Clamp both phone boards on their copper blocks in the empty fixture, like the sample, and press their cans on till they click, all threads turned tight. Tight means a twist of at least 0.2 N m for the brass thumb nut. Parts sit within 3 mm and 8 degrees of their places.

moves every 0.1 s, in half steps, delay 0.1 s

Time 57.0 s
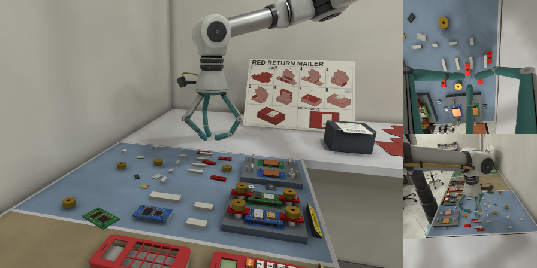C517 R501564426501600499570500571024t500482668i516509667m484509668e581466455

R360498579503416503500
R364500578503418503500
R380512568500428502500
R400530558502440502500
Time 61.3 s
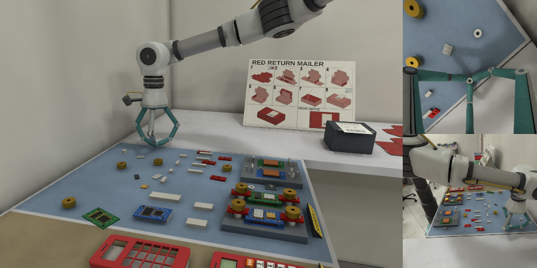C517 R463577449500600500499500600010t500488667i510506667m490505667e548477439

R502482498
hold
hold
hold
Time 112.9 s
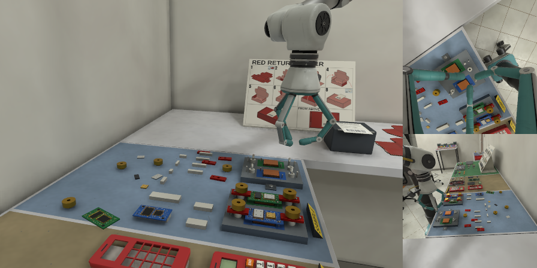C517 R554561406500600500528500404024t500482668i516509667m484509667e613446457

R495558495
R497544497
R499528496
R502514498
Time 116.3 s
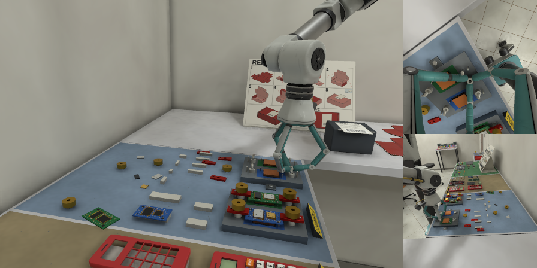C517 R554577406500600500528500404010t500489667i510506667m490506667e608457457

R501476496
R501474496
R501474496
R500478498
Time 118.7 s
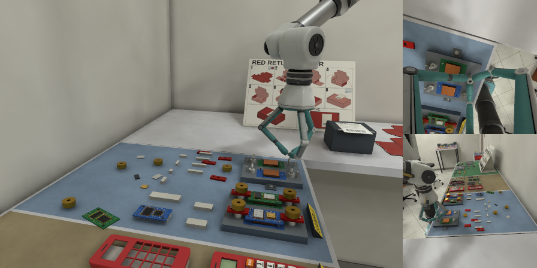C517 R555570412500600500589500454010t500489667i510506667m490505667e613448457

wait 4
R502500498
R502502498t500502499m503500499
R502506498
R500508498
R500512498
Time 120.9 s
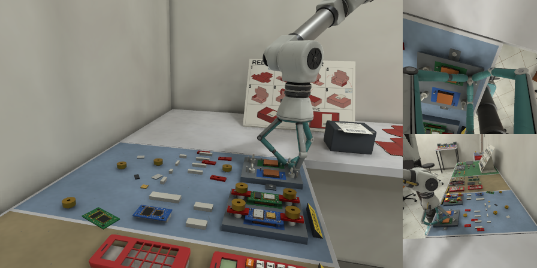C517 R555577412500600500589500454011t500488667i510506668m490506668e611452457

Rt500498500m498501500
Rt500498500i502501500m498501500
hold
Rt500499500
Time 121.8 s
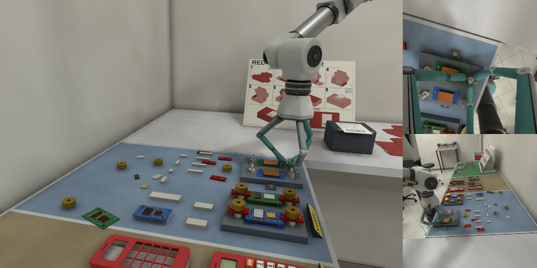C517 R555575412500600500588500453018t500485667i513507668m487508668e612451457

R457434465502520500500t500489501i510506500m490505500
R428440447502534500500t500486500i512507500m488507500
R404456430502544500500
R389474419502554500500
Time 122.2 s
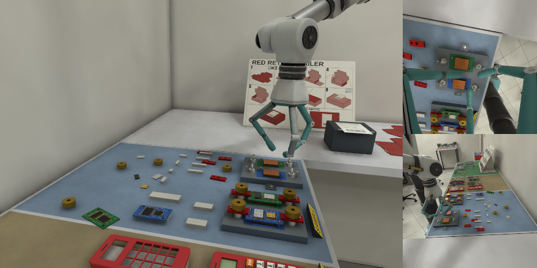C517 R545565405500600501580500440045t500470668i525514668m475514668e606457457

R380488413502558500500e383620480
R377494409502560502500
R375496410504558501500
R377496409504558501500
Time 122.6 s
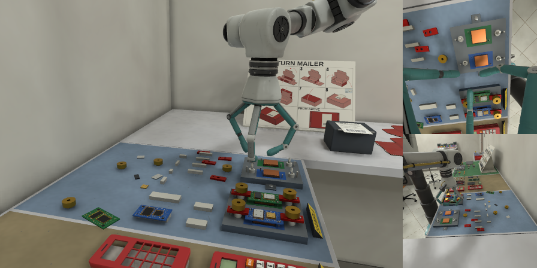C517 R527564393501600501559501419048t500469668i526515668m474515668e591473454

R375496410504560501500
R377498409502560502500
R377498409502560502500
R377498409503560503500
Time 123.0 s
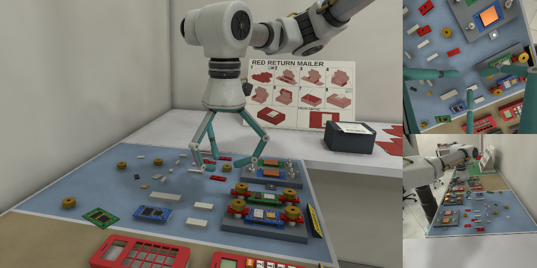C517 R504564377501600503524502403048t500469668i526515668m474515668e563492439

R377498409505558503500
R384502414505556503500
R394514422505550503500
R416528437503542503500
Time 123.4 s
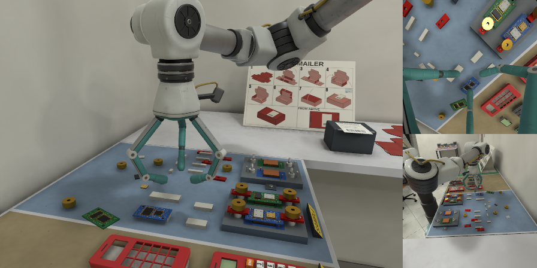C517 R486564364502600505495505400048t500469668i526515668m474515668e548498427

R443542456501528504500
R468544475500516502500
R485536487500508502500
R494520493
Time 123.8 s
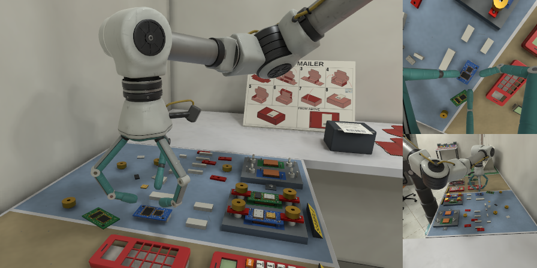C517 R476571357502600505479505402048t500469668i526515668m474515668e539502415

R499510496
hold
hold
hold
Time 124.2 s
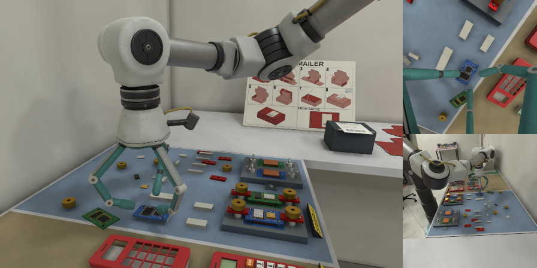C517 R476573357502600505478505403048t500469668i526515668m474515668e539503414

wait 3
R502502500
R502506500
R502514500
R502522500
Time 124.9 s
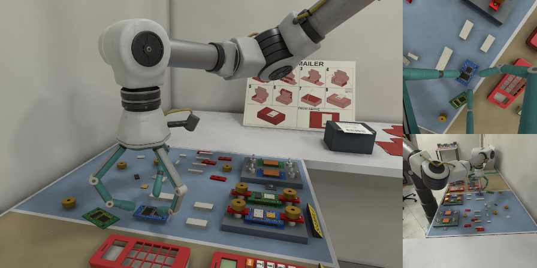C517 R476574357502600505478505403048t500469668i526515668m474515668e540503414

R502526500
R502526500
R502516498
R502508498
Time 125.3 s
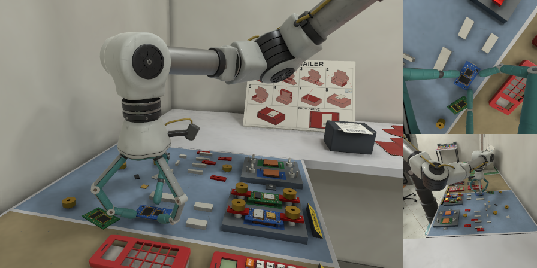C517 R476579357502600505478505403048t500469668i526515668m474515668e541505414

hold
Rt500503500i498499500m502499500
Rt500505500i496498500m504497500
hold
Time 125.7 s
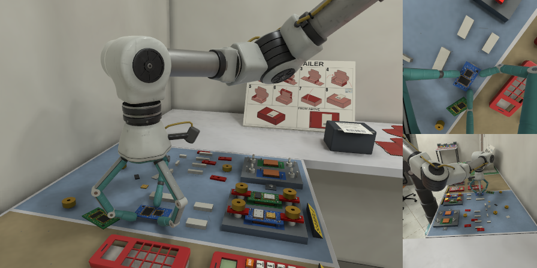C517 R476579357502600505478505403045t500471668i525514668m475515668e541505413

Rt500505500i495497500m505497500
Rt500500499m505497500
Rt500503498i497498498m503498498
hold
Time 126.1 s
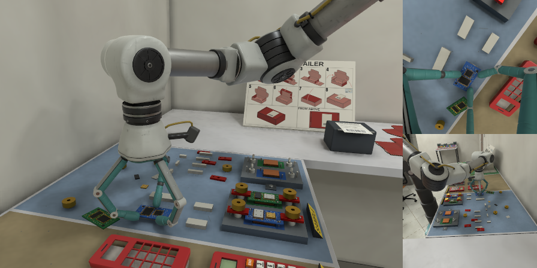C517 R476579357502600505478505403039t500472668i521513669m479513668e541505414

R502496498t500505498i498498498m502498498
R502492498
R502484498
R502480498
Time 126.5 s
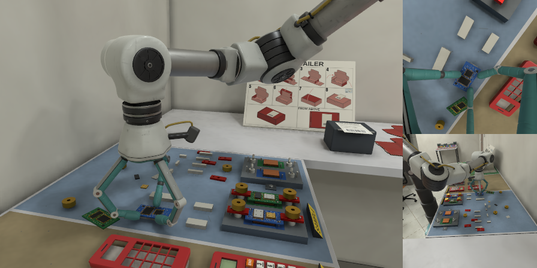C517 R476579357502600505478505403038t500472668i520513667m479513667e541505414

R502476498
R502474498
R500474498
R502476498
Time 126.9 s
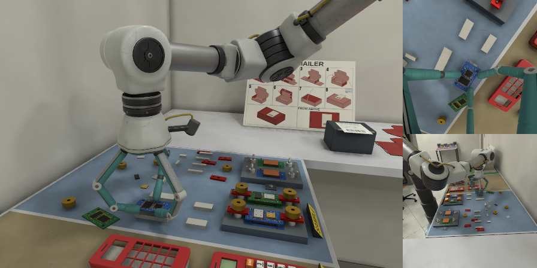C517 R476575357501600505478505403038t500472668i520513667m479513667e540503414

R502484498
hold
hold
hold
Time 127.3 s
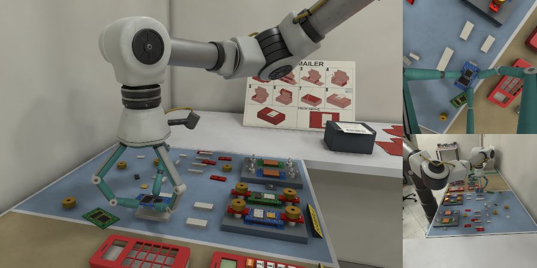C517 R476573357502600505478505403038t500472668i520513667m479513667e540503415

R506492501
R516486507
R540476522
R566472538
R593474555502500500500
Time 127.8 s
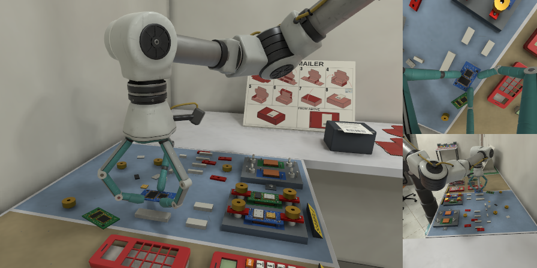C517 R481570360501600505478505403038t500472668i520513667m479513667e543502419

R611482565
R621490571
R623496572502500498500
R625498572
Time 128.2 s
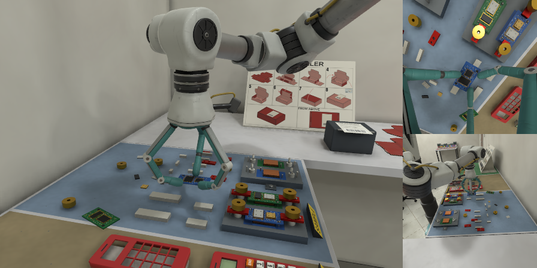C517 R497568371501600506478506403038t500472668i521513667m479513667e555500429

R625498572503500497500
R625498572
R625498572e617424572
R623500572502502498500
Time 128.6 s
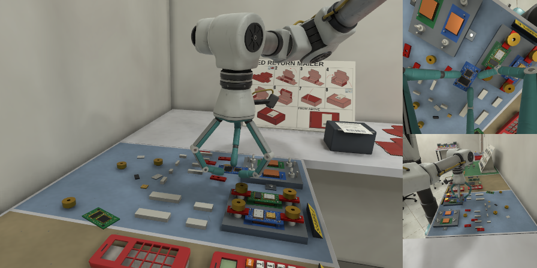C517 R520568385502600507478507403038t500472668i520513667m479513667e578491445

R618504569
R599514557502500498500
R575524542502500498500
R547524524
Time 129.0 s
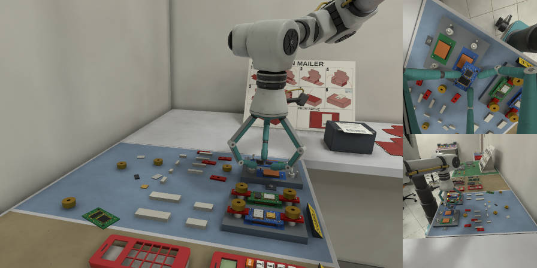C517 R536570395502600508478508403038t500472668i520513667m479513667e592480452

R523520511
R509512502
hold
hold
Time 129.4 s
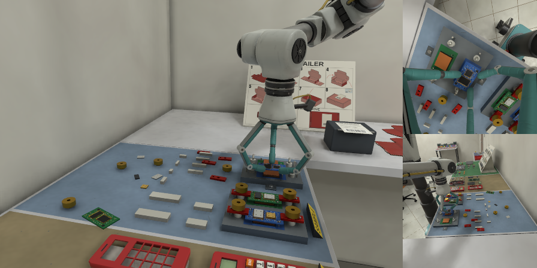C517 R540573397503600508478508403038t500472668i520513667m479513667e596477453

hold
R502498498
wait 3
R502500498
R502502498
R502504500
R502506498
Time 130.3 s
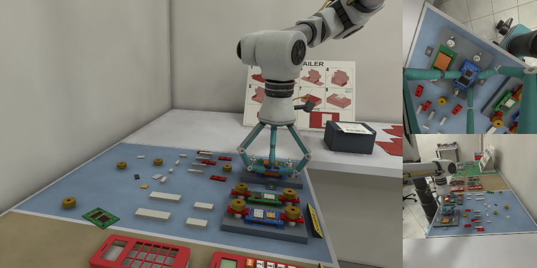C517 R540574397503600508478509403038t500472668i520513667m479513667e596477453

R500506498
R500506498
hold
R502502498
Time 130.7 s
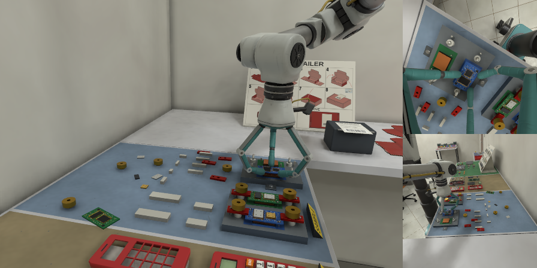C517 R540575397503600508478509403038t500472668i520513667m479513667e596477453

R501500496
R503500495
R503498497
R504498499
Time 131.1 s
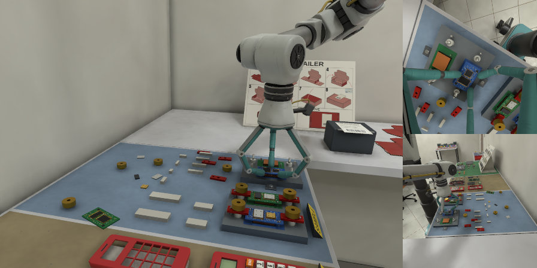C517 R540576397503600508478509403038t500472668i520513667m479513667e596478453

R502498500
R502500498
R500502498
hold
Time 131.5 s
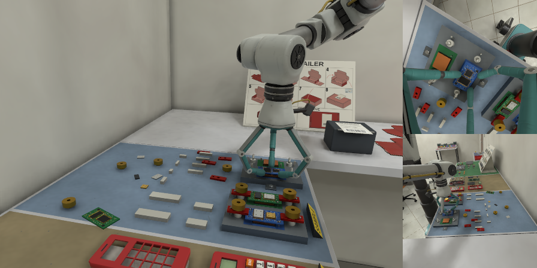C517 R540576397503600508478509403038t500472668i520513667m479513667e596478453

hold
R502500498
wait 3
Rt500504499m501498499
Rt500502499i501500500m499500500
Rt500499499i504501500m496501500
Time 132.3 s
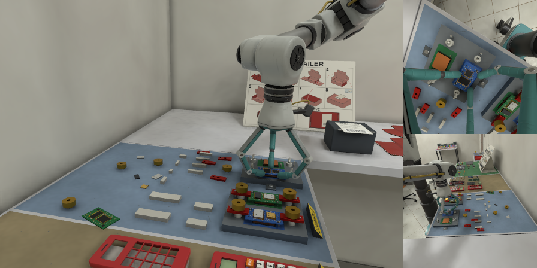C517 R540576397503600508478509403038t500472668i520513667m479513667e596478453

Rt500498500i505502500m495502501
Rt500497500i506502500m495502501
Ri503501500
R501494496t500499500i501500500m499500500
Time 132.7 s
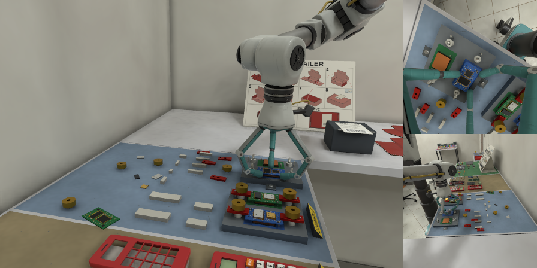C517 R540576397503600508478509403047t500470667i526515667m474515668e596478453

R499490496
R488478491500502502500
R469466482500504502500
R442462470500506502500
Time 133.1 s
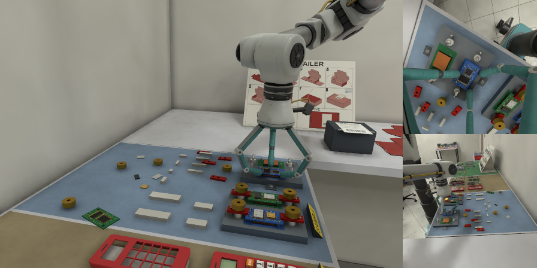C517 R539575397503600508477509403048t500470667i526515667m474515668e596478453

R416466458498510500500
R396476448498512500500
R385486444498514500500
R382492441498514502500e401558451
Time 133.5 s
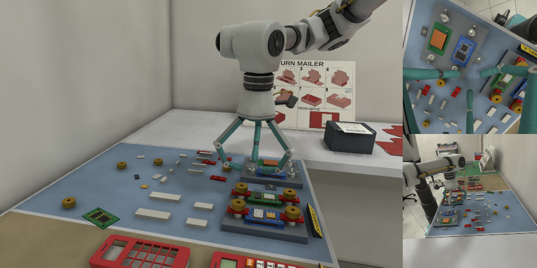C517 R525570390503600507472507404048t500470667i526515667m474515668e587485449

R380496441498514502500
R382496441498514502500
R380498441498514502500
R382498441498514502500
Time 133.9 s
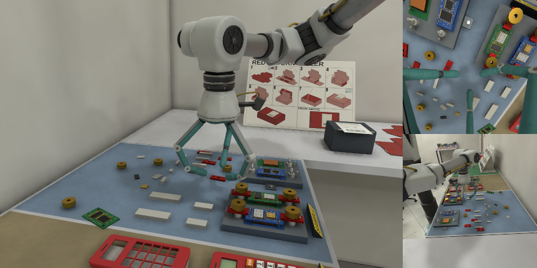C517 R503569380503600505463506407048t500470667i526515667m474515668e565497437

R382498441498514502500
R382498441498514502500
R380496441499514504500
R380496441497514505500
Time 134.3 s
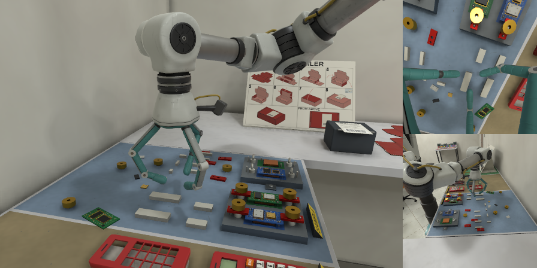C517 R485569371503600504456505410048t500470667i526515667m474515668e552500428

R382496441497514503500
R384500442497514503500
R387504444498514502500
R401512451498512502500
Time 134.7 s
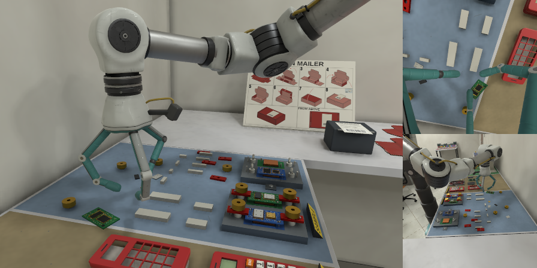C517 R463570361502600502448503414048t500470667i526515667m474515668e534500410

R421524461499510504500
R449528473
R472524484
R488516492500502502500
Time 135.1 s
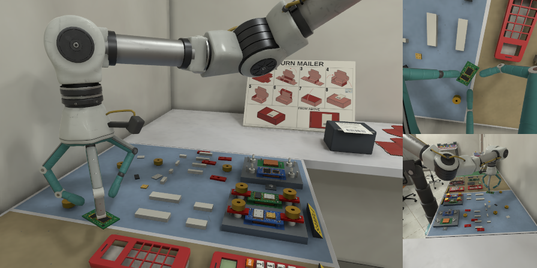C517 R452574356502600501445502417048t500470667i526515667m474515668e527500401

R497508497
hold
hold
hold
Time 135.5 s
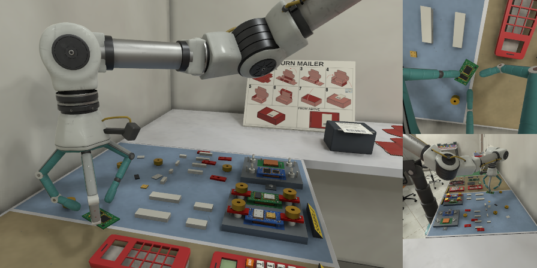C517 R451575355501600501444502417048t500470667i526515667m474515668e527500400

hold
R502498498
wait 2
R502502498
R502506498
R504514499
R504522499
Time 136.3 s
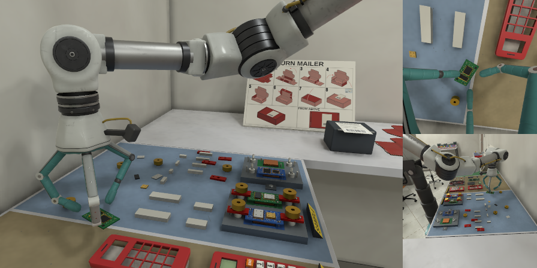C517 R451576355501600501444502417048t500470667i526515667m474515668e527500400

R502528502
R502526500
R502518500
hold
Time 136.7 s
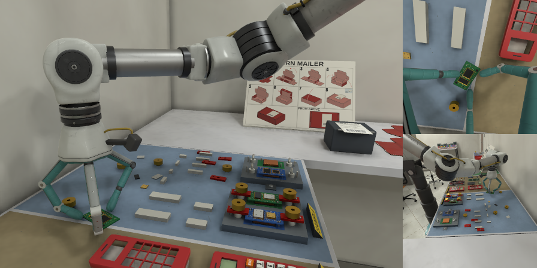C517 R451581356501600501444502417048t500470667i526515667m474515668e528501400

hold
Rt500503500i498499500m502499500
Rt500505500i496498500m504498500
Ri496498500
Rt500505500i496497500m499500500
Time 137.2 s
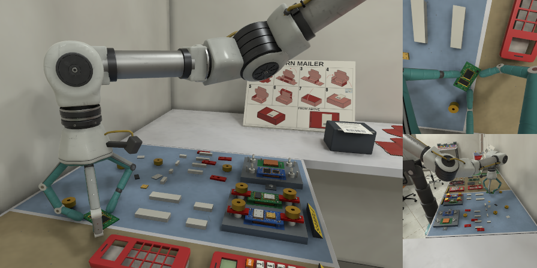C517 R451581356501600501444502417044t500472667i525514667m475514667e528502399

Rt500500501i496497500m498500500
Ri496496500
Rt500502499i499497499m504497499
Rt500503499i499497498
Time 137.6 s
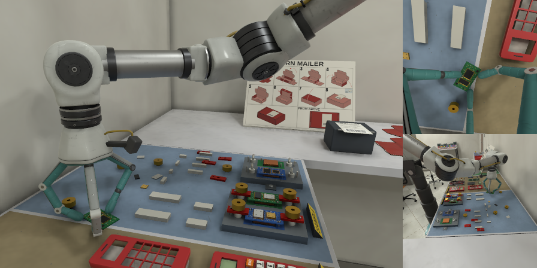C517 R451581356501600501444502417041t500473668i520514668m475515667e528502399

Ri500498498
R502498500m501497499
R502494500i500497499
R502488500
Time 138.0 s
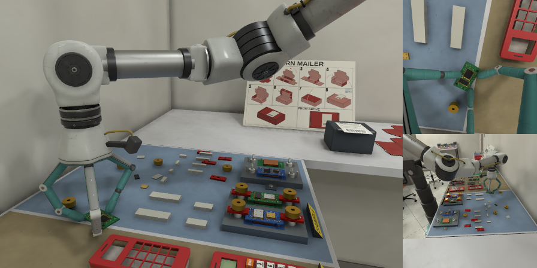C517 R451581356501600502444502417040t500473667i521514667m478514667e528502399

R502482498
R502476498
R502474498
R502474498
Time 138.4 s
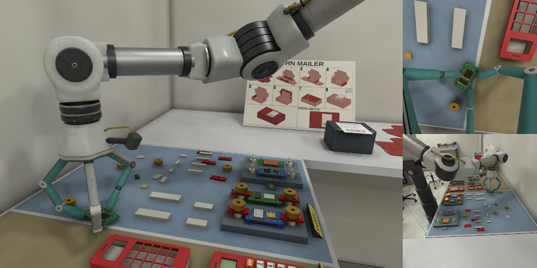C517 R451579356501600501444502417040t500472668i521513667m478514667e528501400

R502476498
Rt500504498i501497500m499498500
hold
hold
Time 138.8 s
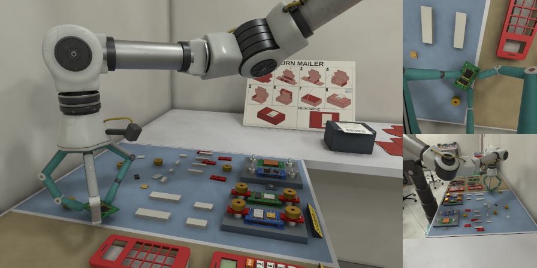C517 R451575356501600501444502417040t500472668i521513667m478514667e527500401

R502496498
hold
hold
R502492498
R504484499
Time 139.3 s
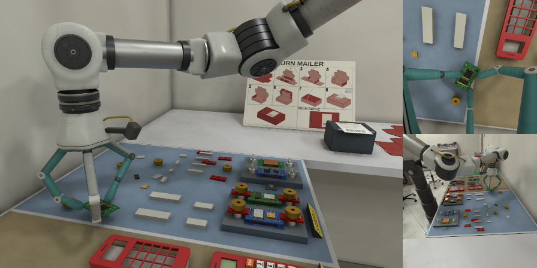C517 R451575356501600501444502417040t500472668i521513667m477514667e527500401

R516466509
R535452519500496500500
R561448535502494500500
R585454550502490500500
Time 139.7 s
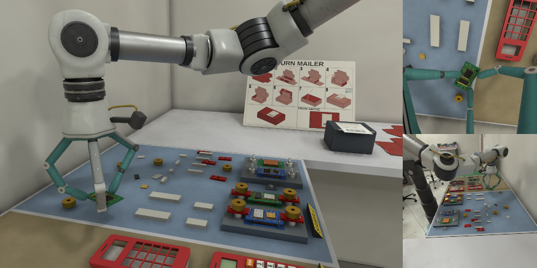C517 R454570358501600501445502417040t500472668i521513667m477514667e528499404

R604468560502488500500
R614480568502488498500
R620490569502486498500
R620494569502486498500
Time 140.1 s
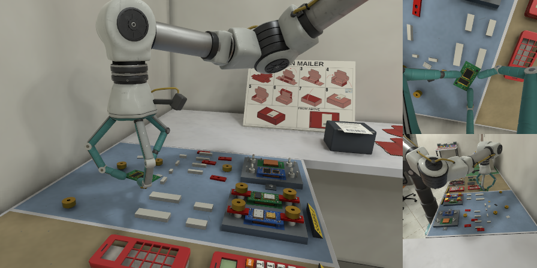C517 R473565370500600503451503413040t500472668i521513667m477514667e543499422

R620498569502486498500
R620498569502488498500
R620498569502488498500
R618498569502486498500
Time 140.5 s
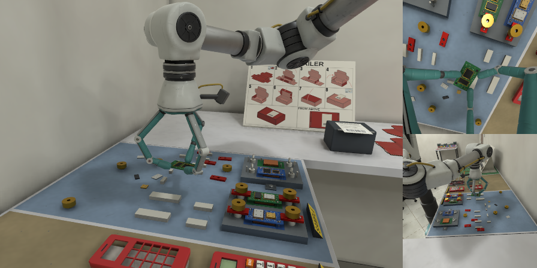C517 R490565380501600503457503410040t500472668i521513667m477514667e556497433

R618498569502486498500
R618498569502486498500
R618498569503488497500
R618496569503488497500
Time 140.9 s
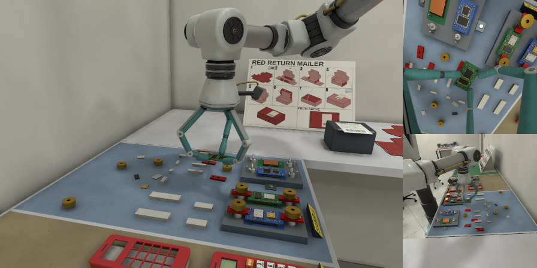C517 R513565394501600504465504406040t500472668i521513667m477514667e580487447

R618496569502488500500
R618498567502486498500
R613506564502486498500
R601516557502488498500
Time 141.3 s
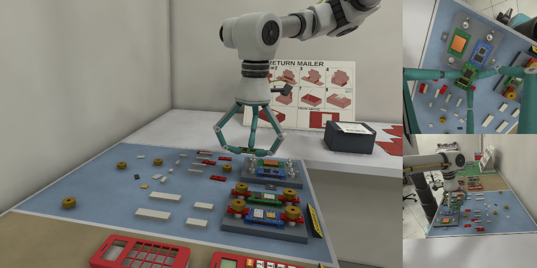C517 R530565405501600506471506404040t500472668i521513667m477514667e594475453

R578530544
R554540531500494498500
R532538515
R516528507
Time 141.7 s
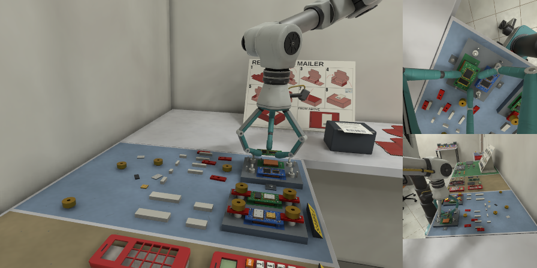C517 R542570412502600506476506403040t500472668i521513667m477514667e605462456

R507514503
R502506500
hold
hold
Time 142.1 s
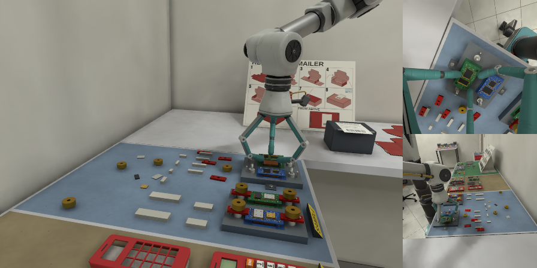C517 R543573413502600506477506403040t500472668i521513667m477514667e606462456

hold
R501498496502500502500
hold
hold
R502498498500500500500
